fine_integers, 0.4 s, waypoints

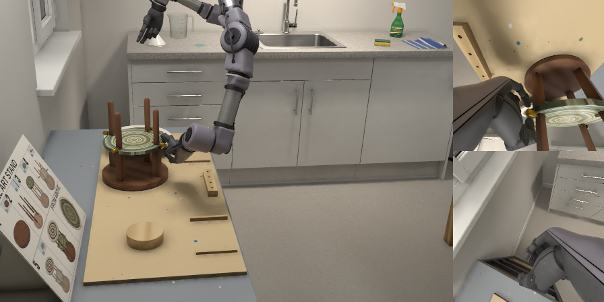R 430 -187 1144, 22 73 -65, 34 -68 -65, 27, tips 16 26 124, 22 68 126, 5 67 125, -11 40 66, -27 38 59. L 128 467 949, 82 -56 6, 17 36 92, 9, tips 15 -29 108, 22 -63 109, 5 -43 71, -11 -40 63, -27 -38 57. Base. Camera -372 2028 1629, 17 -90 -39, -98 -20 3
43025,-18685,114386,-23015,-2942,-4334,2656,1553,2590,12403,2231,6764,12553,500,6730,12546,-1130,3992,6564,-2704,3754,5908,12779,46657,94938,11783,9673,4545,945,1495,-2896,10803,2240,-6346,10892,500,-4336,7123,-1132,-3965,6347,-2712,-3779,5737,0,0,0

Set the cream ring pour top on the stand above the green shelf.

42988,-18682,114368,-23015,-2940,-4331,2677,1541,2533,12453,2274,6764,12552,500,6775,12548,-1138,3991,6574,-2737,3765,5875,9209,47454,95041,11780,9670,4543,1034,1574,-2835,10801,2234,-6459,10919,500,-4336,7423,-1132,-4003,6616,-2712,-3779,5937,-18,18,1
